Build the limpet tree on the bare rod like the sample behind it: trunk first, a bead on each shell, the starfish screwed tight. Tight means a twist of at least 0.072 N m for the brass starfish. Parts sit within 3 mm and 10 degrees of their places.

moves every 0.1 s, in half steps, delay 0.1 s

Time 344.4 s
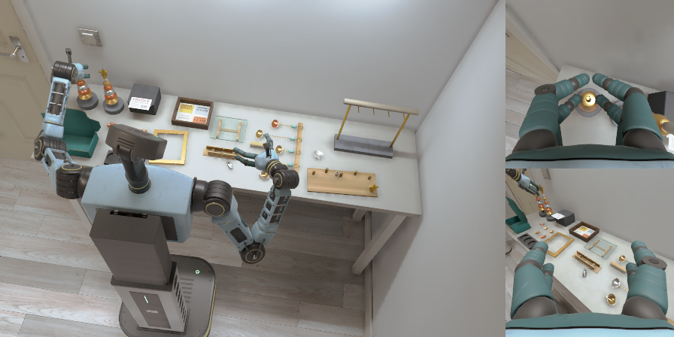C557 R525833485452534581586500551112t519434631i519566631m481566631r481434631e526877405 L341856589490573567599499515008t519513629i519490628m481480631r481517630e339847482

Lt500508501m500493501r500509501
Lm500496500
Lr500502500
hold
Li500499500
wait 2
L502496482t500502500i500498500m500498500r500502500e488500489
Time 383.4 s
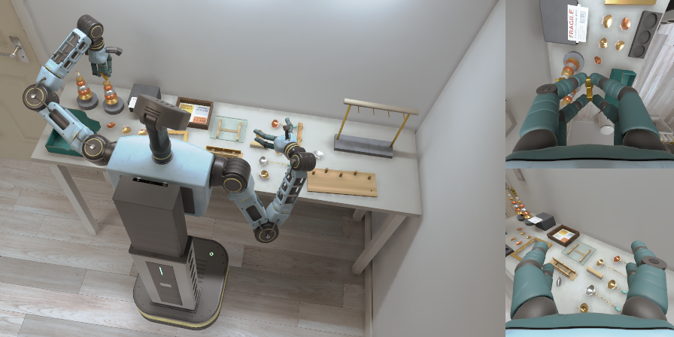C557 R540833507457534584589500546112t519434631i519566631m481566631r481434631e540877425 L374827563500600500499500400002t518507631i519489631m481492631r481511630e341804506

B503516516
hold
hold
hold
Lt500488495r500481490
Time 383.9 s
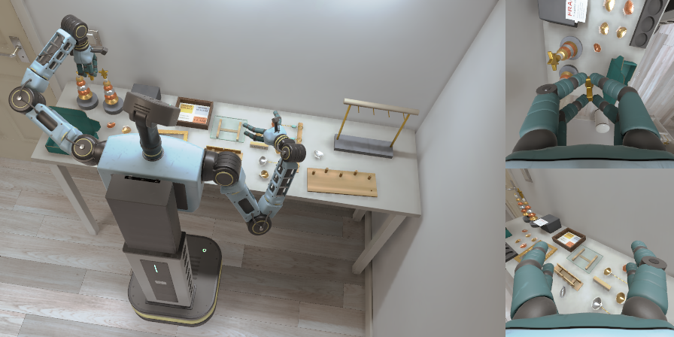C557 R534833513454534582587500549112t519434631i519566631m481566631r481434631e532877433 L366826561500600500503500400002t518507631i519489631m481492631r481511630e330804503

hold
hold
hold
hold
L493502505500504500500
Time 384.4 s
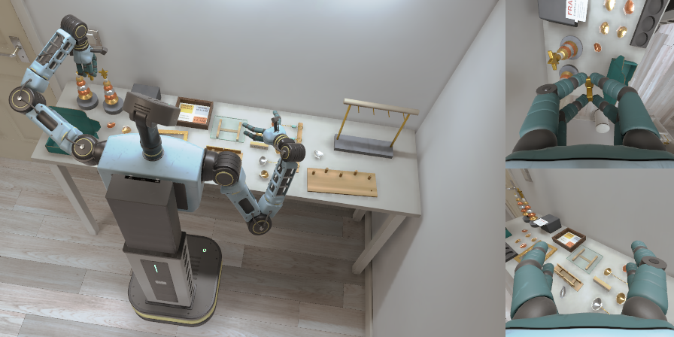C557 R533833513454534582587500549112t519434631i519566631m481566631r481434631e533877433 L365826562500600500503500400002t519507631i519489631m481492631r481510630e329804503

L481510515500508500500
L462520529500516500500
L445528540502522500500
L433532548502524500500
L428534553502524500500
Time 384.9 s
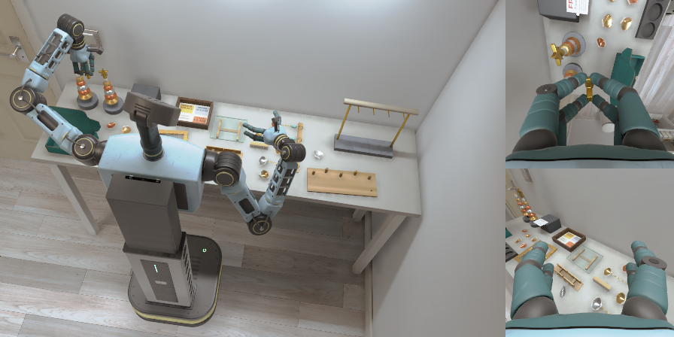C557 R533833513454534582587500549112t519434631i519566631m481566631r481434631e533877433 L358830568500600500493500400002t519507631i519489631m481492631r481510630e330806504

L433530550502520500500
L440528545500516502500
L447522541
L450520539502508502500
L450518537
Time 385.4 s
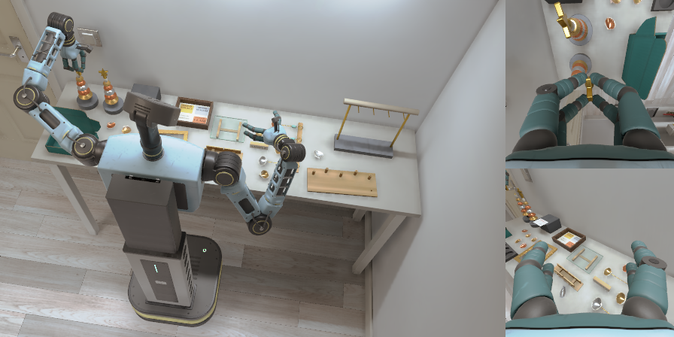C557 R533833513454534582587500549112t519434631i519566631m481566631r481434631e532877433 L346836577500600499483499401002t519507631i519489631m481492631r481510630e332807507

L450516535502504500500
L455516532502504500500
L462512527
L476508518
hold
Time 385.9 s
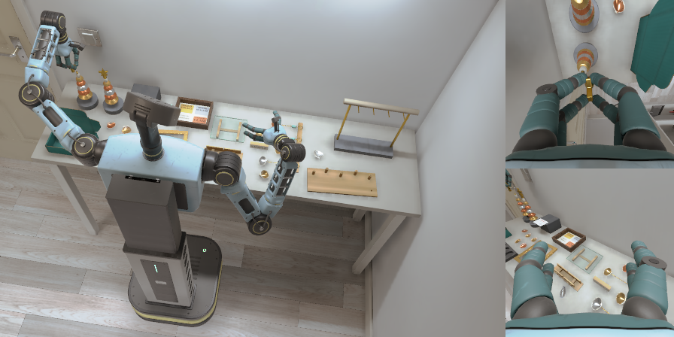C557 R533833513454534582587500549112t519434631i519566631m481566631r481434631e532877433 L337839583501600500481500402002t519507631i519489631m481492631r481510630e335807510

hold
hold
hold
L500498498
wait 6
L503498496
hold
hold
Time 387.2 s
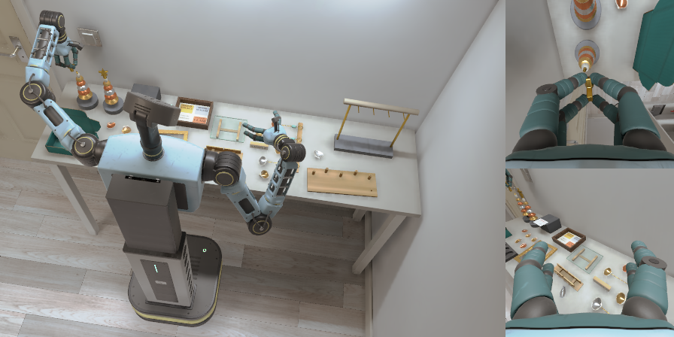C557 R533833513454534582587500549112t519434631i519566631m481566631r481434631e532877433 L337839584500600500481500402002t519507631i519489631m481492631r481510630e335807511

hold
L510500502
L519502506
L525506507
L523508507
L518510503
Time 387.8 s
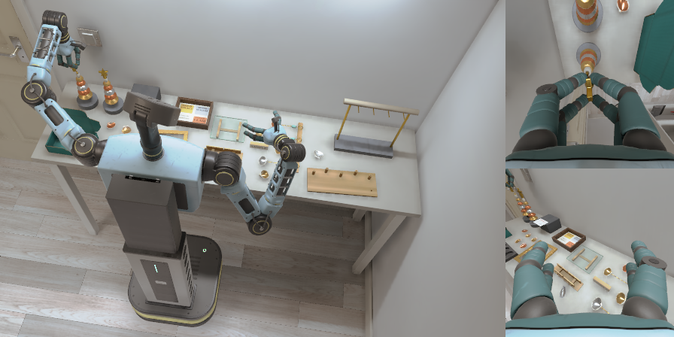C557 R533833513454534582587500549112t519434631i519566631m481566631r481434631e532877433 L340840585500600500481500402002t519507631i519489631m481492631r481510630e336807512

L510512502
L504514499
L500516498500506500500e498498498
L501512496500542500500
L499510496500582500500
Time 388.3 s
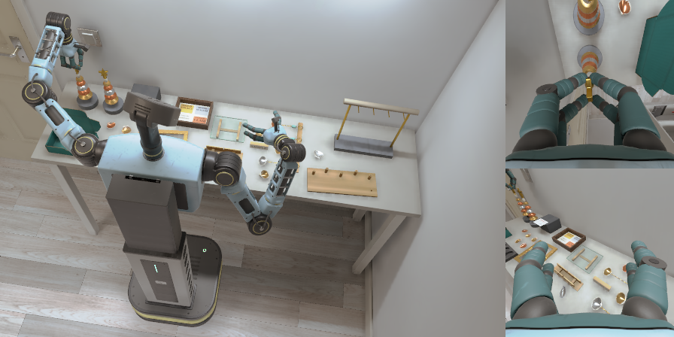C557 R533833513454534582587500549112t519434631i519566631m481566631r481434631e532877433 L341842586500600500479500402002t519507631i519489631m481494630r481508629e336808512

L498504498500616500500i500520490m500513492r500489494
L498500498500632500500
L499498496500638500500t500489494i500515493m500514492r500489495
L499498496500640500500e500498500
L499498496500640502500
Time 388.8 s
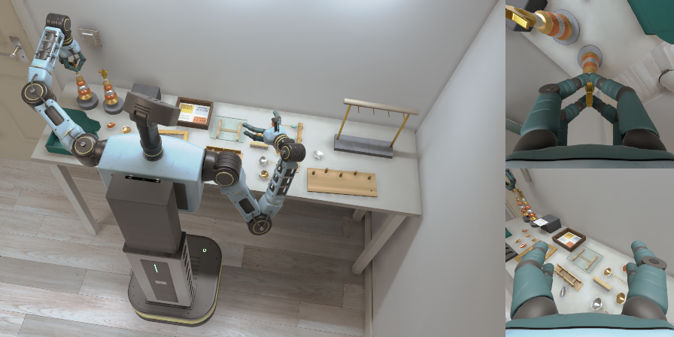C557 R533833513454534582587500549112t519434631i519566631m481566631r481434631e533877433 L341843585500600500412500453000t518503630i519495629m481496629r481505628e335808512

L498498498500640502500t500490495
L498498498500640502500
L498498498500640500500
L498498498500640500500e502496502
L498498498500634500500
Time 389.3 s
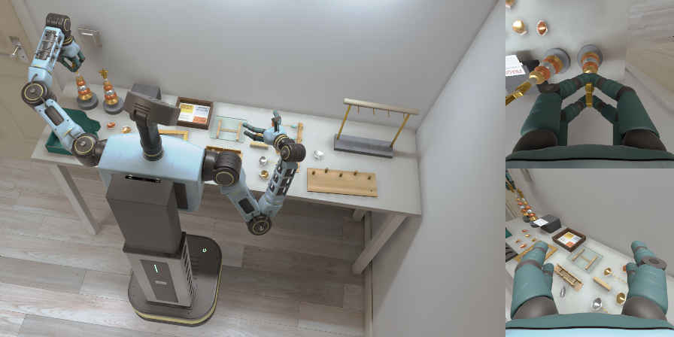C557 R533833513454534582587500549112t519434631i519566631m481566631r481434631e532877433 L341843585500600500406500535000t518503630i519494629m481496629r481505628e336808512

L500498498500598500500
L500498498500558500500
hold
Lt500492496i500513494m500512494r500491496
Lt500495498i500507497m500507497r500496499
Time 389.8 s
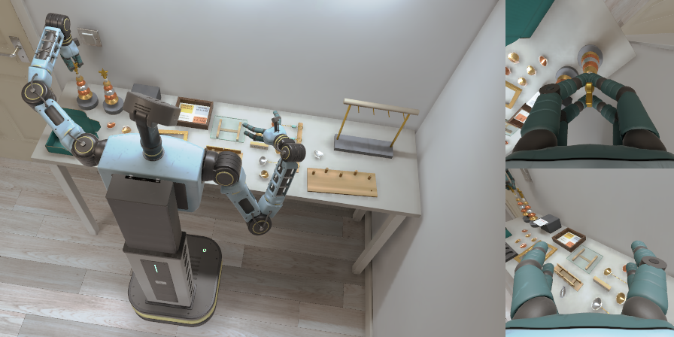C557 R533833513454534582587500549112t519434631i519566631m481566631r481434631e532877433 L340843586500600500437500577000t518503630i519494629m481496629r481505628e336808512

Lt500496499i500505498m500505498r500498500
hold
L502498498t500495498i500507497
L502500500m500507497r500496498
hold
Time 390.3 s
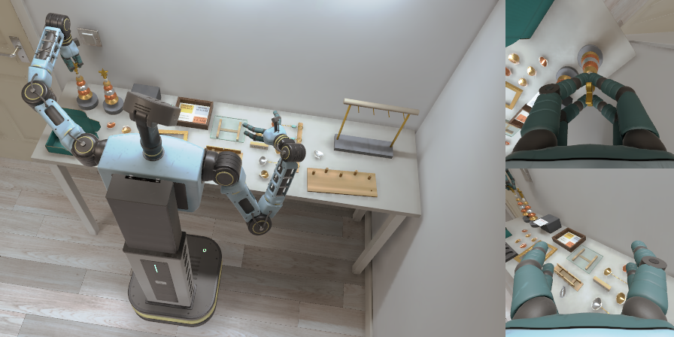C557 R533833513454534582587500549112t519434631i519566631m481566631r481434631e532877433 L340843586500600500437500578000t518504631i519493630m481495630r481507629e336808512

L502502500
L502504498
L500504498
L501504496m500506497
L500504498
